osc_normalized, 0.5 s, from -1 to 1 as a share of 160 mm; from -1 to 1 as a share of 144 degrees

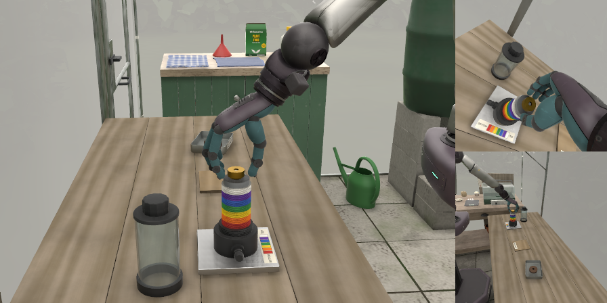R 519 204 164, -1 -1 -100, 99 17 -1, 39, tips 15 20 124, 21 74 125, 4 74 125, -12 74 122, -28 75 110. Base. Camera 424 1017 499, 13 -93 -35, -99 -13 0

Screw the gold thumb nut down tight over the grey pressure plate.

[-0.003, -0.002, -0.001, 0.000, 0.000, 0.186, 0.18, 0.000, 0.000, 0.000, 0.000, 0.000, 0.000, 0.000, 0.000, 0.000, 0.000, 0.000, 0.000, 0.000, 0.000, 0.000, 0.000, 0.000, 0.000]
